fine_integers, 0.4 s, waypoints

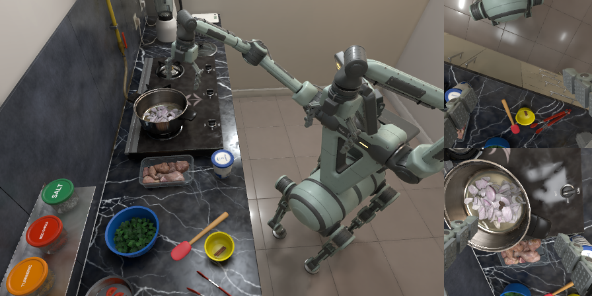R 541 -544 1139, 13 -10 -99, -49 86 -15, 106. L 406 27 1208, 0 0 -100, 0 100 0, 116. Camera 979 292 1786, -40 -53 -74, -80 61 0
54106,-54384,113904,-7888,29312,-1982,10614,40645,2677,120767,-9,-31406,15,11599

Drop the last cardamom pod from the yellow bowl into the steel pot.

50960,-52232,116149,-7898,29357,-1807,11554,40635,2655,120780,-12,-31419,18,11600
